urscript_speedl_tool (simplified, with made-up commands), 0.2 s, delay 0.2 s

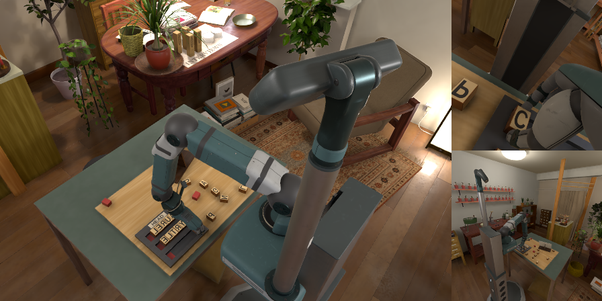R -83 1207 738, 13 97 19, 73 4 -68, 18, tips 14 23 124, 15 69 125, 7 44 68. Base. Camera 1247, 2 72 70, 100 -3 0

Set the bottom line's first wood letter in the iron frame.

speedl(in_tool([0.000, 0.000, 0.000, 0.00, 0.00, 0.00]), a=5)
rq_move(247)
set_thumb([0.000, 0.000, 0.000])
set_index([0.000, 0.000, 0.000])
set_middle([0.000, 0.000, 0.000])
set_base([0.000, 0.000, 0.00])
